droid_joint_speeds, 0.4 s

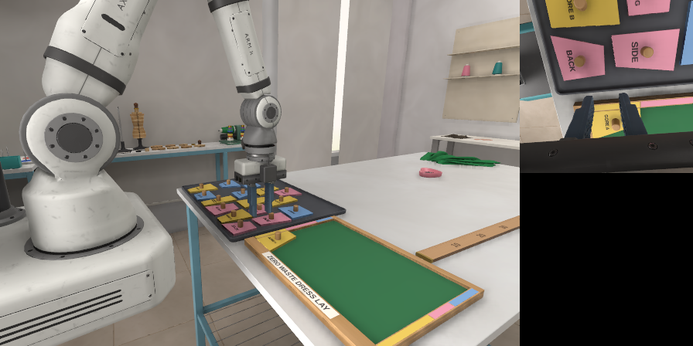R joints -1 22 139 1 19 95, 404 9 67, 1 1 -100, 100 -10 0, 30. Torso joints 488. Base. Camera 54 -505 318, 54 80 -25, 83 -56 0

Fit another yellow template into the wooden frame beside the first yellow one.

[-0.61, 0.06, -0.05, -0.01, -0.01, 0.61, 0.72, 0.000, 0.000, 0.000, 0.000]
